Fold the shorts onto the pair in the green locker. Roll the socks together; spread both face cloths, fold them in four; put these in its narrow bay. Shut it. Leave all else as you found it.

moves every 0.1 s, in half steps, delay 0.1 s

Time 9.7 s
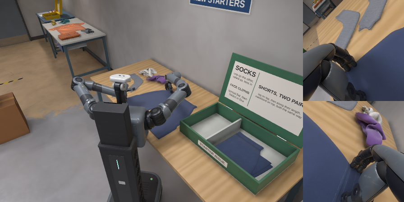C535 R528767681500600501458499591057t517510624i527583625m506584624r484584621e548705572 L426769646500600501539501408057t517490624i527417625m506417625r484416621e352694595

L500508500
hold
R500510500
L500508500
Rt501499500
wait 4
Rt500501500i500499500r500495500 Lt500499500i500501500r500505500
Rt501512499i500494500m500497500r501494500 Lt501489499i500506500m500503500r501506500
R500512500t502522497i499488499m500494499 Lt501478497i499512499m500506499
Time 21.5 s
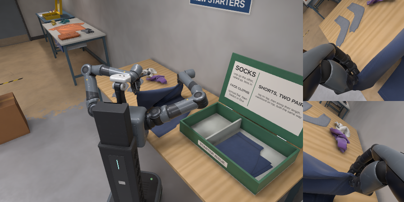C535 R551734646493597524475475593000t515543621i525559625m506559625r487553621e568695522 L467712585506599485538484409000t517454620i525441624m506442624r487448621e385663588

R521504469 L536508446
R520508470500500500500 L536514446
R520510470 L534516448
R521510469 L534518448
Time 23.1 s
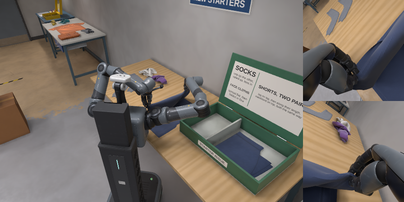C535 R562740630493597524475475593000t515544621i525559625m506559625r487553621e568698507 L485722557506598484538483409000t517454620i525441624m506442624r487448621e412662584

hold
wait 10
R498500501 L498500501
R498500504 L500500503 B499500500
R499500508 L500500506 B497500499
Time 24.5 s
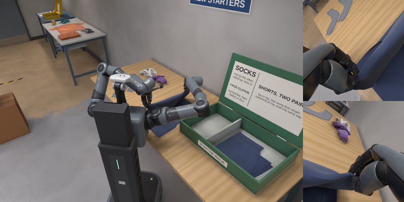C535 R562740630493597524475475593000t515544621i525559625m506559625r487553621e568698508 L485722558506598484538483409000t517454620i525441624m506442624r487448621e412662584

R502498509 L501498507 B496500499
R502498509 L501498510 B495500498
R500498513 L502500512 B494500498
R501500517 L502500514 B492500497
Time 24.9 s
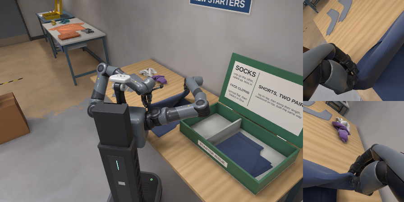C535 R562740630493597524475475593000t515544621i525559625m506559625r487553621e568698508 L485722558506598484538483409000t517454620i525441624m506442624r487448621e411662583

R501500520502500499500 L501498517 B491500497
R500498521 L501498520 B490500496
R499498524 L501500523500498500500 B489500496
R500500528 L502500524 B488500496
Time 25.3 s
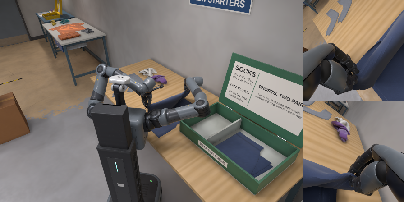C535 R563740630494597525476474594000t515544621i525559625m506559625r487553621e567697507 L485722557506598484537483409000t517454620i525441624m506442624r487448621e410663581

R500500531500498500500 L504500526 B487500496
R499498533 L502498527 B486500496
R497498534 L502498530502498499500 B485500496
R498500535 L500500531 B485500496
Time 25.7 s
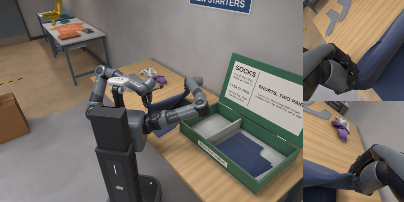C535 R563740629493597524476475594000t515543621i525559625m506559625r487553621e566697507 L485722557506598484537483409000t517454620i525441624m506442624r487448621e408665577

R500500537502498499500e495490541 L502500533500498500500 B485500495
R500500540 L504500533 B484500495
R500498540 L503500534500498500500 B483500495
R498500538500498500500 L502498533 B483500495
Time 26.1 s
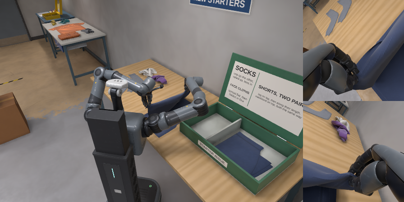C535 R563740629494597525476475594000t515543621i525559625m506559625r487553621e564695507 L485722557506598484537483409000t517454620i525441624m506442624r487448621e407666573

R500498540 L503498534500498500500 B483500494
R499500543 L503500537500498500500 B483500495
R498500541502498499500 L503500537 B483500495
R496498542 L501500536500498500500 B483500495
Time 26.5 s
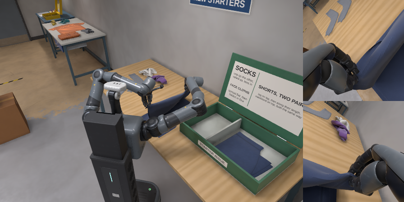C535 R563740629494597525476475594000t515543621i525559625m506559625r487553621e561696507 L485722557506598484537483409000t517454620i525441624m506442624r487448621e405668569

R498500541500498500500 L502500533 B483500495
R500500540 L502500533500498500500 B483500495
R498500538 L503500534 B484500495
R497500537502498499500 L502498533502498499500 B484500495
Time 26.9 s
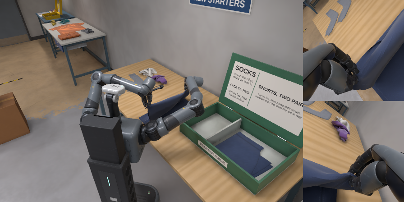C535 R563740629494597524476475594000t515543621i525559625m506559625r487553621e557697508 L485722557506598483537482409000t517454620i525441624m506442624r487448621e403670564

R497500537e485504541 L500498531 B485500496
R497500537e482502544 L500498531500498500500 B485500496
R497498534501498502500 L500500528 B486500496
R497500531 L501500526500498500500 B487500496
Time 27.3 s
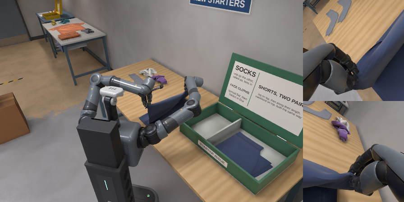C535 R563740629494597525476474594000t515543621i525559625m506559625r487553621e552699509 L485722557506598484537482409000t517454620i525441624m506442624r487448621e402672560

R499500530 L502500524 B489500496
R498500528 L501500523500498500500 B489500496
R498500525 L500500521500498500500 B490500497
R495498522502498499500 L499498517 B491500498
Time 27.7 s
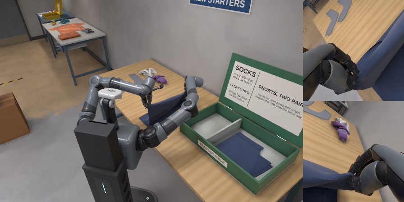C535 R563740629493597525476474594000t515543621i525559625m506559625r487553621e548701510 L485722557506598483537482409000t517454620i525441624m506442624r487448621e401673557

R496498519 L499498514502498499500 B493500498
R496502517 L499500514 B494500498
R499500514500500500500 L500500513 B495500499
R499500511 L499500508 B496500499
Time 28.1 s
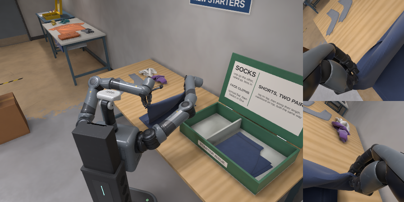C535 R562740629493597525476474593000t515543621i525559625m506559625r487553621e545703511 L485722557507599484537483409000t517454620i525441624m506442624r487448621e401673555

R496500508 L498500504
R497500505500498500500 L497500503500498500500 B499500500
hold
hold
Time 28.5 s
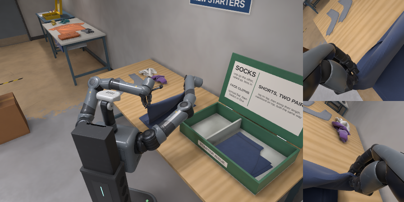C535 R562740630493597525475474593000t515543621i525559625m506559625r487553621e543703513 L485722557507599484538483409000t517454620i525441624m506442624r487448621e400673554

hold
hold
hold
R503502495 L506506492e507488489
R507508489500498500500 L513514481501500502500e515478477
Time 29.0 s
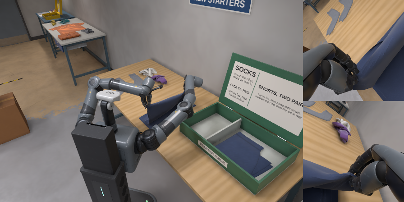C535 R562740629493597525475474593000t515544621i525559625m506559625r487553621e544703512 L485723557507599484538483409000t517454620i525441624m506442624r487448621e401672554

R511512483 L520520470504500502500e524472469
R512514480500498500500 L524524467504500502500e528476468
R513516478499498498500 L524528467504500502500e531486474
R513520478499496498500 L523532468504500502500
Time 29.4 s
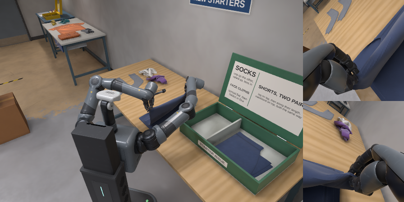C535 R564743625493597525473474593000t515544621i525559625m506559625r487553621e546704509 L490728550505599487539486409000t517454620i525441624m506442624r487448621e407668547

R513520481 L523534468504500502500
R510522484498496501500 L521534469504500502500
R510522484498496501500 L520536470506500500500
R510522484499496498500 L516538473506500500500
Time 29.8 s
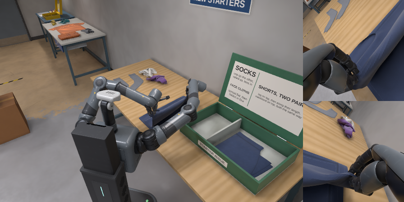C535 R567748622492597524470475592000t515544621i525559625m506559625r487553621e549706506 L494736544504599491539490408000t517454620i525441624m506442624r487448621e414669545

R508522485499496498500 L516540473504500502500
R510524487500496500500 L516540476504500502500
R510526487500496500500 L516542479504500502500
R508526488499496498500 L514544480504500502500
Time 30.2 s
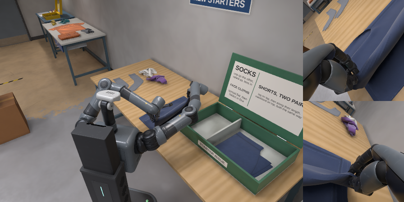C535 R569753619492597523468476591000t515544621i525559625m506559625r487553621e550709504 L498745539502600494539494408000t517454620i525441624m506442624r487448621e421672542

R507526489497496500500 L512546480504500502500
R505526490498496501500 L509546482504502502500e530524495
R505528493500494500500 L508548485506502500500e528536508
R503528495 L508546488506500500500e527544514
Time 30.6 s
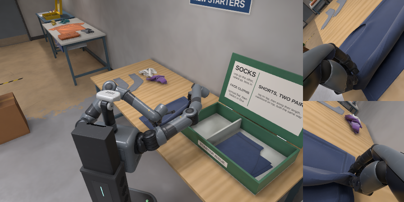C535 R570759617492597522464476590000t515544621i525559625m506559625r487553621e551712505 L500755535501600498538497408000t517454620i525441624m506442624r487448621e428678542

R502522496497496500500 L506536492504500502500e522540513
R502514496 L503526495e513530510
R499508498 L500516497e507516505
R499506498 L499508498
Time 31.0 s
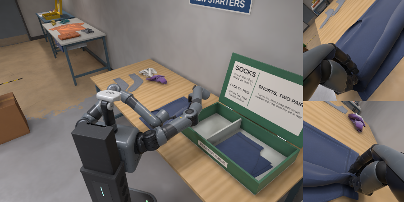C535 R570763616491597521463478590000t515544621i525559625m506559625r487553621e551713505 L501761534500600499538500408000t517454620i525441624m506442624r487448621e431684544

L500504500
L500502500
hold
hold
R497492503 L495486504e494480492
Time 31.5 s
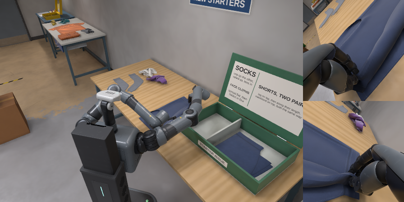C535 R570763616491597521463478590000t515544621i525559625m506559625r487553621e551714505 L501762534500600499538499408000t517454620i525441624m506442624r487448621e431684544

R495482507503502500500 L494470508e484464487
R492470509 L489454515497500497500e473464496
R491466511504504502500 L484446519496500498500e465472508
R490466516504504502500 L479442525494500500500e460476515
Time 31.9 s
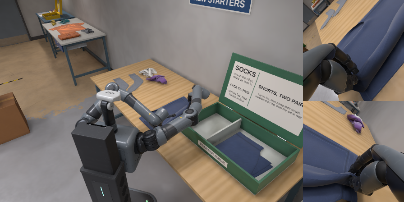C535 R569759617491597522464476590000t515544621i525559625m506559625r487553621e550711505 L499755536501600498538498408000t517454620i525441624m506442624r487448621e426677543

R490470516504504502500 L479444528494500500500e460480515
R489472517506506500500 L479448531496500498500e459482514
R489474517506508500500 L477450532
R487476519507508502500 L474452535497500500500e458478506
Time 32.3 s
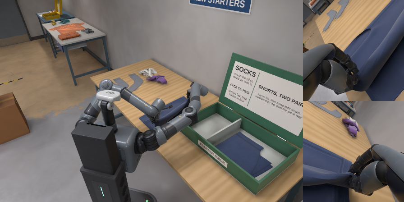C535 R567753621491596526468473591000t515544621i525559625m506559625r487553621e550709505 L495743542502600495538494408000t517454620i525441624m506442624r487448621e417673547

R487478519507508502500 L474454538e458466494
R486480520506508500500 L471458540e456470495
R486480520506506500500 L471458540499500498500e457482505
R482482523505506503500 L469462544
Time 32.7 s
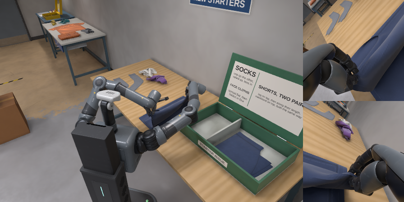C535 R564748625492595530473469591000t515544621i525559625m506559625r487553621e549707506 L489733550503600494538493408000t517454620i525441624m506442624r487448621e408668547

R484486524505508503500 L468466546
R484488524506508500500 L468470546498500501500
R484488524507508499500e491484511 L468470546
R484486524507508499500e491486508 L466470547
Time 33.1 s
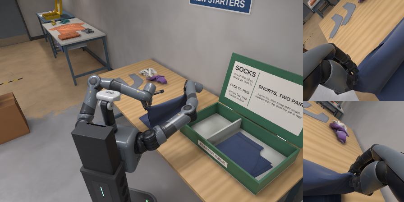C535 R561745630492594535478465591000t515544621i525559625m506559625r487553621e547705508 L483726560503600492538492408000t517454620i525441624m506442624r487448621e399667549

R482488525507508502500e491492511 L465472548
R481490527507508502500 L465476548
R482492528506508500500 L466480550
R482494528506508500500 L465486551
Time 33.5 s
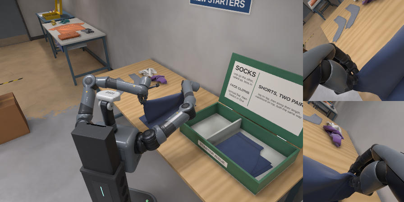C535 R557743636493592539484460590000t515544621i525559625m506559625r487553621e545704510 L476721571503600492538492408000t517454620i525441624m506442624r487448621e391668551

R480496530506508500500 L463492552
R479500531 L464496554
R476500533 L464500554e468506506
R477502535 L464502554
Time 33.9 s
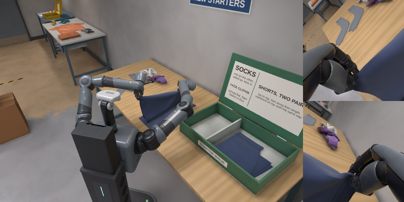C535 R553742643495591542488458590000t515544621i525559625m506560625r487553621e541704516 L468719582503600492538492408000t517454620i525441624m506442624r487448621e384670553

R477502535 L466504550
R482502528 L474504538
R489502517 L482504525
R495500510 L489502515
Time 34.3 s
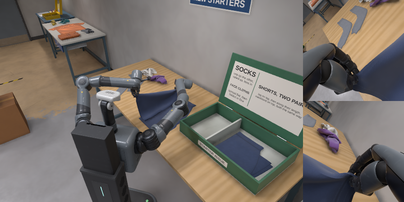C535 R548743650495591542488458590000t515544621i525559625m506560625r487553621e535707522 L462720592503600492538492408000t517454620i525441624m506442624r487448621e379672555

R500498506 L494500508
hold
R500500500
R500500500
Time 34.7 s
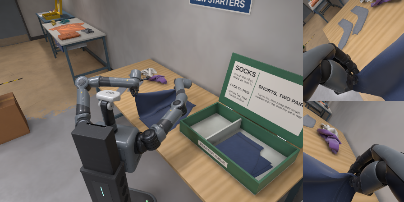C535 R548743651495591542488458590000t515544621i525559625m506560625r487553621e534707523 L461720594503600492538492408000t517454620i525441624m506442624r487448621e379672555

hold
hold
hold
hold
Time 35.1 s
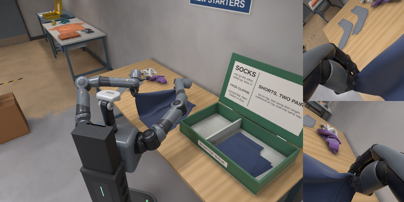C535 R548743651495591542488458590000t515544621i525559625m506560625r487553621e534707523 L461720594503600492538492408000t517454620i525441624m506442624r487448621e379672555

hold
hold
hold
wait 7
R500490497 L500490500
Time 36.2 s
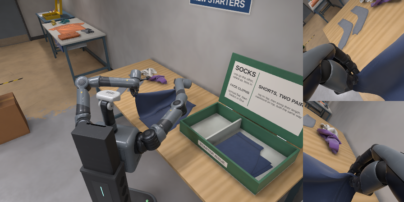C535 R548743651495591542488458590000t515544621i525559625m506560625r487553621e534707523 L461720594503600492538492408000t517454620i525441624m506442624r487448621e379672555

R503478495501502502500 L500480497
R505466493 L502466496
R504460492503504500500 L502458496499498498500
R502458496507506502500 L500460500
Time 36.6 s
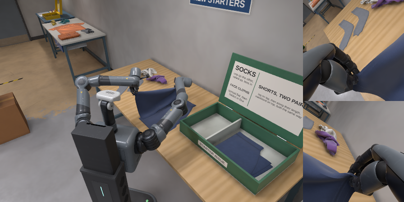C535 R549737650495590543489456589000t515544621i525559625m506560625r487553621e536704521 L461714593503600492539491408000t517454620i525441624m506442624r487448621e379671554

R498466501508508501500e502470490 L495466507
R489484515507506502500 L487484519
R482502525506506500500 L477500532e484502500
R480516530504506499500 L473512539e481506503
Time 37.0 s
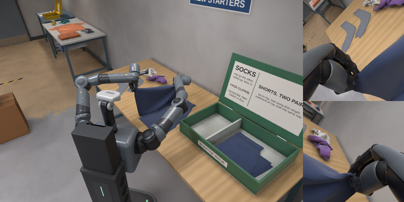C535 R547733652496588548494452587000t515544621i525559625m506560625r487553621e534701521 L459710597503600492539491408000t517454620i525441624m506442624r487448621e378670554

R481518527504504499500 L474516538
R486522520503502500500 L479524531
R490524516 L484528524
R493520511 L490524516
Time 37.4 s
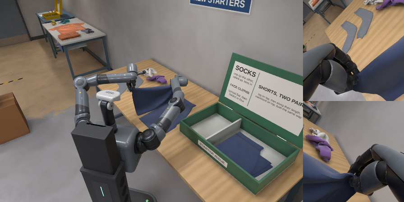C535 R544737657497587549496450587000t515544621i525559625m506560625r487553621e530704525 L454715604504600492539491408000t517454620i525441624m506442624r487448621e375673555

R497512505 L495518510
R501508502 L495510504
L498506501
R500502500
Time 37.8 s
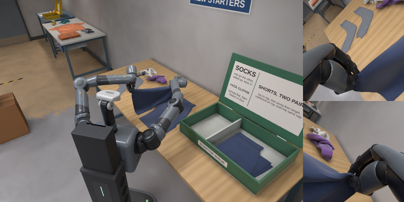C535 R543740658497587550496450587000t515544621i525559625m506560625r487553621e530706526 L454718605504600492539491408000t517454620i525441624m506442624r487448621e374674556

L500502500
R497500500 L497500500
hold
hold
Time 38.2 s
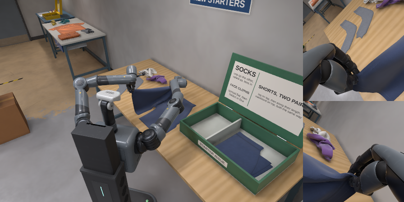C535 R543740658497587550496450587000t515544621i525559625m506560625r487553621e530705526 L453718606504600492539491408000t517454620i525441624m506442624r487448621e374674556

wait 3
R503498500 L502498499
hold
R502500499
hold
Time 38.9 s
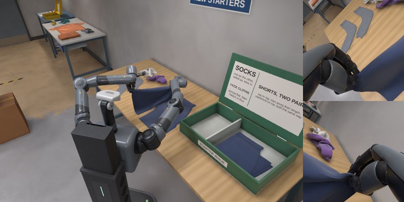C535 R543740658497587550496450587000t515544621i525559625m506560625r487553621e530706526 L454718605504600492539491408000t517454620i525441624m506442624r487448621e374674556

hold
hold
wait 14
R503498495 L508500488
R507498486500498500500 L516500476
